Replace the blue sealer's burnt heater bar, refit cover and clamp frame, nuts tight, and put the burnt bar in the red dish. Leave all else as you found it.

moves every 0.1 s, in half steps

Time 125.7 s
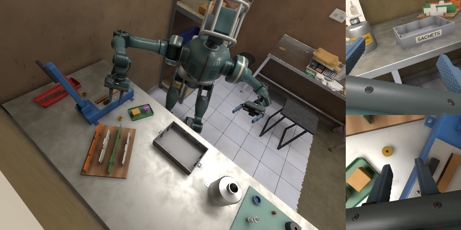C553 R459665384487593465401487501035e451635475 L629656379419506441448542575110e707681471

R522512465526472497500
R520520468526470497500
R517530474524470497500
R513536481524470497503
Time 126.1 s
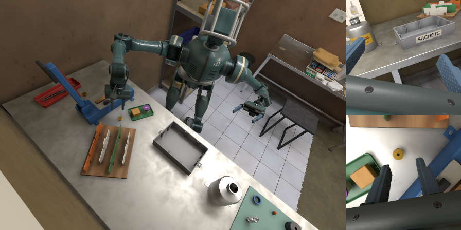C553 R463669377496598481403491477038e456631461 L629656379419506441448542575110e707681471

R510540488524470497500
R506540497522474498500
R502536502520478498500
R500526502514484499500
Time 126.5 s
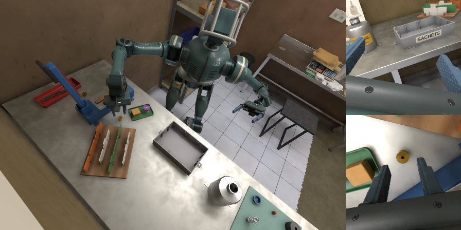C553 R464678376500600497409499458041e460633452 L629656379419506441449542575110e707681471

hold
hold
R500500500500500500500
hold
hold
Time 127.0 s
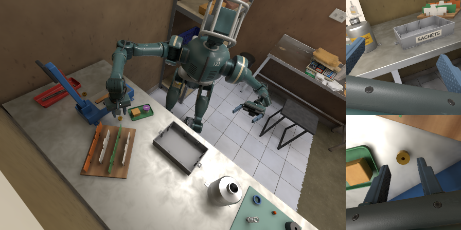C553 R464679376500600500411500455041e460633451 L629656379419506441449542575110e707682471

R500508500500500500497
R500518500
R500526502500500500494
R500526502
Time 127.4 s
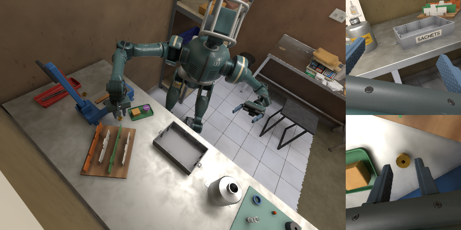C553 R464683376500600500411500455035e460634451 L629656379419506441448542575110e707682471

R500526502
R500524500
R500520500
R500516500
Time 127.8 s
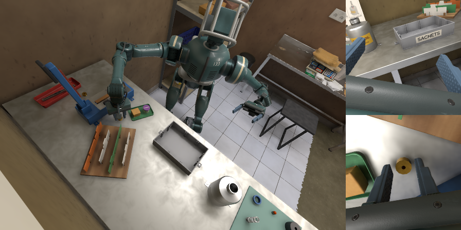C553 R465688376500600500411500455035e460636451 L629656379419506441448542575110e707682471

R500510500
R500504500
hold
R500500500500500500465
hold
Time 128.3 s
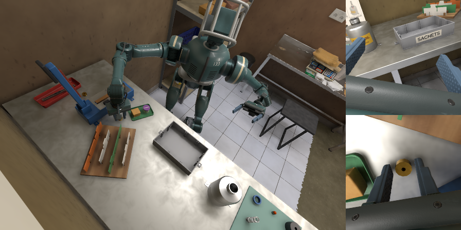C553 R465689376500600500411500455031e459637451 L629656379419506441449542575110e707682471

hold
hold
hold
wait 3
R500488500500498500500
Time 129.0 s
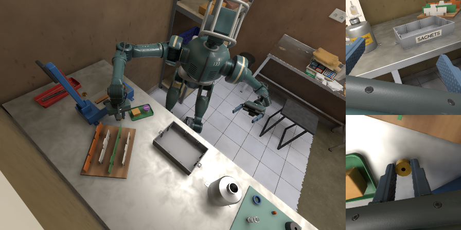C553 R465689376500600500411500455023e459637451 L629656379419506441449542575110e707682471

R500476500500492500500
R500462500498480500500
R500456500500470500500
R498452502500464500500
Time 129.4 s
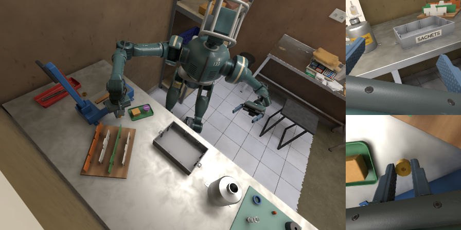C553 R464682376500600500418500443023e460634451 L629656379419506441449542575110e707682471

R498452502500462500500
R497452507500462500500
R498452509500462500500
R494454513500462500500
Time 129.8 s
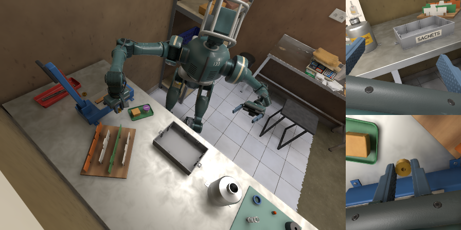C553 R464670378500600500439500420023e460631452 L629656379419506441449542575110e707682471

R491456518500464500500
R490462524500464500500
R488468531500462500500e490486524
R485478536500462500500
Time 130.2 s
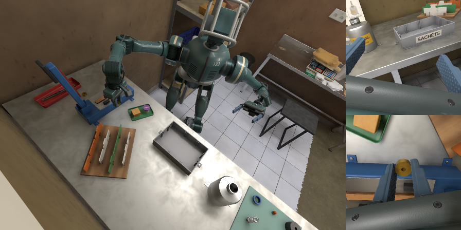C553 R461663383500600500463500407023e459628455 L629656379419506441449542575110e707682471

R482486542500462500500
R482494544502464500500
R482498544502464500500
R482500542500462500500
